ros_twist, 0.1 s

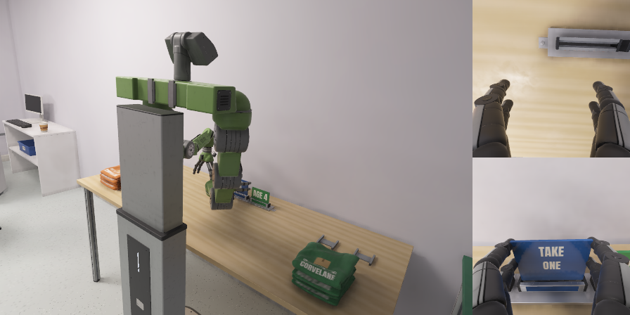R 618 133 94, 99 1 -16, 1 -100 0, 113, tips 19 -64 148, 18 65 148, -18 65 148, -18 -64 148. L 542 358 105, -10 -1 -99, 1 -100 0, 126, tips 19 74 147, 18 -74 147, -18 -74 147, -18 74 147. Base. Camera -680 -797 733, 77 57 -29, 61 -79 6

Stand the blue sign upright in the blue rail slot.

right_twist: {linear: {x: 0.000, y: -0.005, z: -0.011}, angular: {x: 0.00, y: 0.00, z: 0.00}}
right_gripper: {position: 0.098}
right_thumb: {thumb_x: 0.000, thumb_y: 0.000, thumb_z: 0.000}
right_index: {index_x: 0.000, index_y: 0.000, index_z: 0.000}
right_middle: {middle_x: 0.000, middle_y: 0.000, middle_z: 0.000}
right_ring: {ring_x: 0.000, ring_y: 0.000, ring_z: 0.000}
left_twist: {linear: {x: 0.000, y: 0.000, z: 0.000}, angular: {x: 0.00, y: 0.00, z: 0.00}}
left_gripper: {position: 0.126}
left_thumb: {thumb_x: 0.000, thumb_y: 0.000, thumb_z: 0.000}
left_index: {index_x: 0.000, index_y: 0.000, index_z: 0.000}
left_middle: {middle_x: 0.000, middle_y: 0.000, middle_z: 0.000}
left_ring: {ring_x: 0.000, ring_y: 0.000, ring_z: 0.000}
cmd_vel: {linear: {x: 0.000, y: 0.000}, angular: {z: 0.00}}
